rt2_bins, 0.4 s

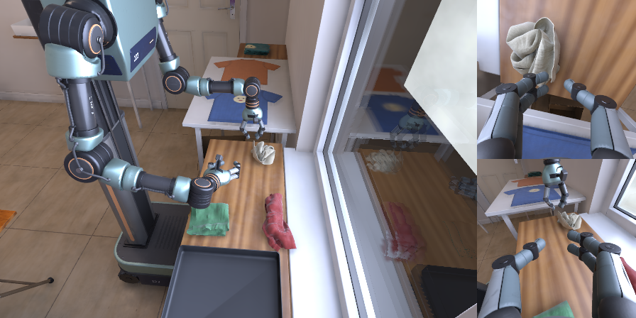R 396 -111 171, 24 91 -34, 97 -25 0, 34, tips 0 -26 146, 12 25 146, -12 25 146. L 476 181 98, 5 -7 -100, -98 -19 -4, 23, tips 0 21 146, 12 -20 146, -12 -20 146. Base. Camera 488 -839 846, -6 75 -66, 100 8 1

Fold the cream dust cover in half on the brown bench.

0 128 128 128 128 128 128 186 128 128 128 128 128 128 128 128 128 131 129 111 128 128 135 207 128 128 128 128 128 128 128 128 128 128 128 128
